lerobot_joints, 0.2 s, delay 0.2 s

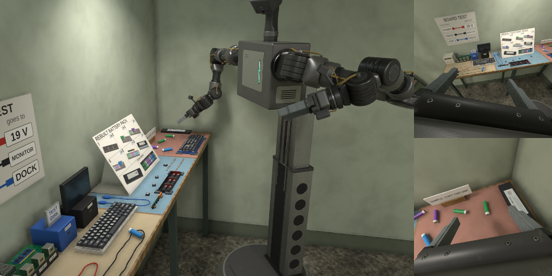R joints 42 91 -123 106 44 -37 -80, 305 -685 136, 66 -43 -62, -55 -83 0, 110. L joints 104 131 -83 118 -52 40 -132, 283 564 470, 79 -47 -40, -60 -73 -32, 110. Torso joints 929. Base. Camera 773 1378 703, -28 -91 -31, -96 30 0
{"right_j1.pos": 41.6, "right_j2.pos": 90.8, "right_j3.pos": -122.9, "right_j4.pos": 105.7, "right_j5.pos": 44.5, "right_j6.pos": -36.7, "right_j7.pos": -79.7, "right_grip.pos": 100, "left_j1.pos": 104.1, "left_j2.pos": 131.0, "left_j3.pos": -82.7, "left_j4.pos": 118.1, "left_j5.pos": -51.5, "left_j6.pos": 40.1, "left_j7.pos": -131.8, "left_grip.pos": 100, "t1.pos": 929.4, "forward.pos": 0.0, "left.pos": 0.0, "turn_left.pos": 0.0}

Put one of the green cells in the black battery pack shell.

{"right_j1.pos": 40.6, "right_j2.pos": 83.7, "right_j3.pos": -122.1, "right_j4.pos": 93.9, "right_j5.pos": 40.6, "right_j6.pos": -34.9, "right_j7.pos": -71.6, "right_grip.pos": 57, "left_j1.pos": 104.1, "left_j2.pos": 131.0, "left_j3.pos": -82.7, "left_j4.pos": 118.1, "left_j5.pos": -51.5, "left_j6.pos": 40.1, "left_j7.pos": -131.8, "left_grip.pos": 100, "t1.pos": 929.5, "forward.pos": 0.0, "left.pos": 0.0, "turn_left.pos": 0.0}
